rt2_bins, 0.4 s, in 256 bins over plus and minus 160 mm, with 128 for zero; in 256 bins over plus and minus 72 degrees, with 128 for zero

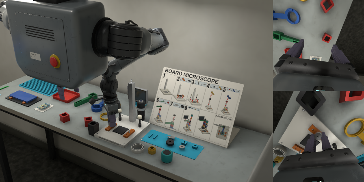R 323 58 40, 0 -1 -100, 60 80 -1, 23. L 315 326 139, 0 0 -100, -100 3 0, 94. Base. Camera -789 -844 914, 74 50 -44, 55 -83 -2

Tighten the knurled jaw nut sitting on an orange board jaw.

0 125 126 128 128 128 41 221 128 128 128 128 128 128 0 128 128 128
